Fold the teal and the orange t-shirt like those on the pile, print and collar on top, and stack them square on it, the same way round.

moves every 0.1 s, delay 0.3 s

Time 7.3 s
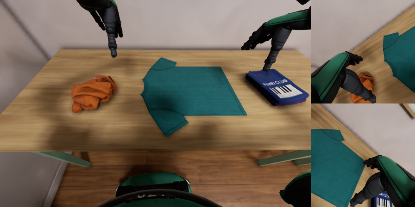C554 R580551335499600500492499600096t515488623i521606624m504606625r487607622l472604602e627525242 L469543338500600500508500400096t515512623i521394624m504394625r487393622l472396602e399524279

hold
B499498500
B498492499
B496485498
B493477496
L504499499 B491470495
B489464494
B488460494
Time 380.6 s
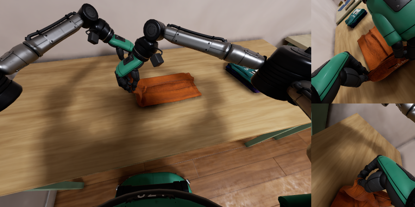C554 R475584328501600500403501477000t515537624i521551626m508552626r487547621l473549609e574541301 L468584366501600500403501478000t514461625i522449626m503450626r487453622l472451609e413542287

B509441500
B509441501
B509444501
B507450500
B506459500
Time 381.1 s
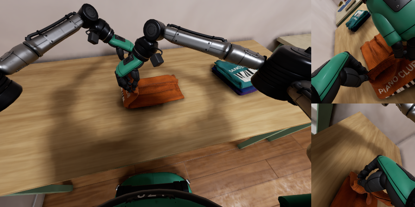C554 R475584328500600500403500477000t515537624i521551626m508552626r487547621l473549609e572541301 L468584366500600500403500478000t514461625i522449626m503450626r487453622l472451609e412542287

B504471500
B502485500
hold
hold
hold
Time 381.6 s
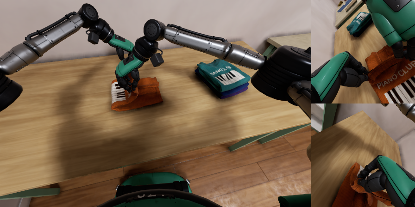C554 R474584328500600500403500477000t515537624i521551626m508552626r487547621l473549609e571541300 L468584366500600500403500478000t514461625i522449626m503450626r487453622l472451609e411541287

hold
hold
hold
hold
hold
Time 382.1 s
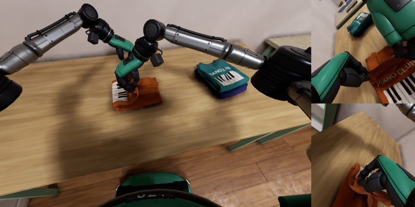C554 R475584328501600500403500477000t515537624i521551626m508552626r487547621l473549609e573541301 L468584366500600500403500478000t514461625i522449626m503450626r487453622l472451609e413542287

hold
R501500500 L501500500
R503501500500500501500 L503501500500500501500
R506502501 L505502501
R508503501500500502500 L508503502500500502500
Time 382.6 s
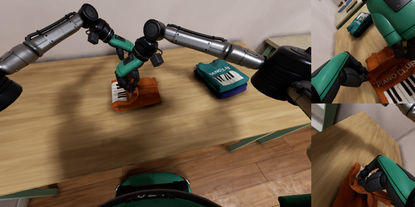C554 R475584328501600500403500477000t515537624i521551626m508552626r487547621l473549609e573541301 L468584366500600500403500478000t514461625i522449626m503450626r487453622l472451609e413542287

R510504502 L510504502499500502500
R511506502499500502500 L510505502499500502500
R512507502499500502500 L511507502500500502500
R512508502500500502500 L512509502500500502500
R513509502 L513509502
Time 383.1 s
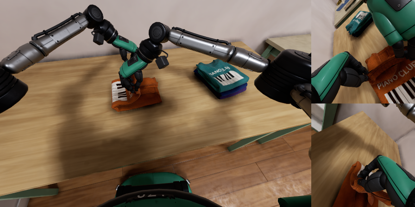C554 R478585329498600500403498477000t515537624i521551626m508552626r487547621l473549609e576543300 L471586367498600499403498478000t514461625i522449626m503450626r487453622l472451609e415541289

R514510502500500501500 L513510503500500501500
R514511503 L513511503
R514513503 L514512502
R514514502 L513514502
R513514502 L512514502
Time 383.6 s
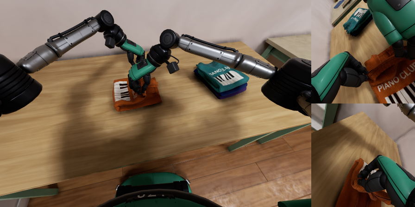C554 R485590330495600499403495477000t515537624i521551626m508552626r487547621l473549609e582546297 L477591368495600499403495478000t514461625i522449626m503450626r487453622l472451609e422543291

R511513502 L510513502
R509513502500500499500e504501498 L508512502500500499500
R507511501500500498500 L507511501501500498500
R506509501500500497500 L505510501501500498500
R504509501501500497500 L504508501501500498500
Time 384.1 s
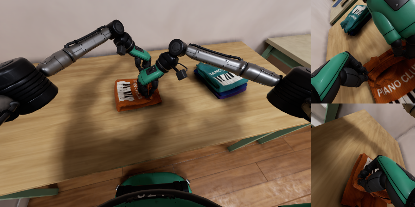C554 R491597332495600499403494477000t515537624i521551626m508552626r487547621l473549609e586550294 L484598370495600499403495478000t514461625i522449626m503450626r487453622l472451609e428545292

R503507500501500497500 L503506501501500497500
R502505500 L502505500
R501503500 L501504500500500499500
hold
hold
